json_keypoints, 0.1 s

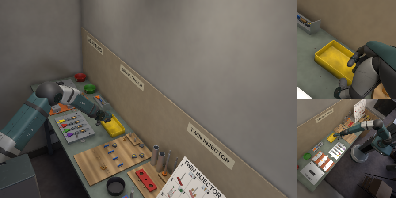R 388 -597 68, 28 3 -96, 11 -99 0, 19, tips 17 23 106, 17 70 107, 6 44 74. Base. Camera -639 -74 1069, 63 -53 -57, -58 -81 12
{"arm": {"points": [354.6, -600.3, 183.6, 385.5, -577.2, 68.3, 389.8, -616.0, 68.3], "thumb": [16.7, 23.0, 106.3], "index": [17.1, 70.3, 107.1], "middle": [6.2, 43.8, 74.4]}, "base": [0.0, 0.0, 0.000]}

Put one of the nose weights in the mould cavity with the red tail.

{"arm": {"points": [355.6, -600.3, 183.2, 386.4, -577.1, 67.9, 390.7, -616.1, 67.9], "thumb": [16.7, 22.9, 106.3], "index": [17.1, 70.4, 107.2], "middle": [6.2, 43.8, 74.5]}, "base": [-50.8, 0.0, 0.001]}
